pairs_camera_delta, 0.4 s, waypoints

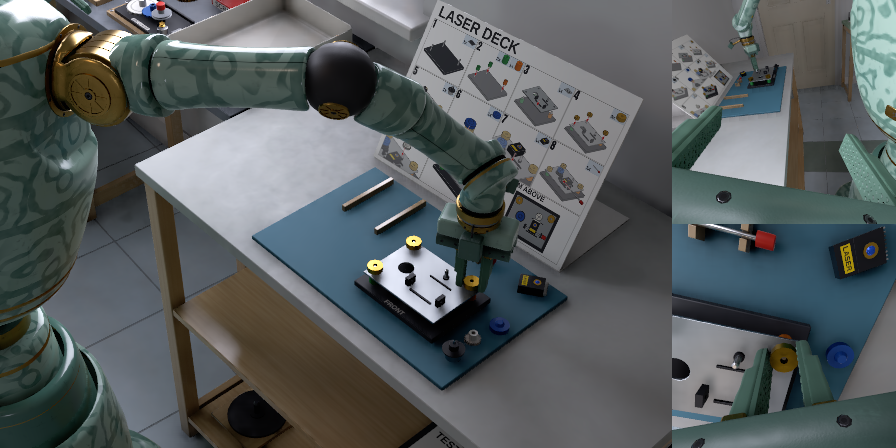R 206 84 1642, 0 76 65, 93 24 -28, 24. L -466 -324 1814, 72 59 -36, -68 70 -21, 110. Base. Camera 1195, 0 -76 -65

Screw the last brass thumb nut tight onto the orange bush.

R: position x=+0 y=-3 z=+0 rotation rx=+0.0 ry=-24.1 rz=-21.1 grip=+15 | L: position x=+0 y=+0 z=+0 | base forward=+0 left=+0 turn_left=+0.1
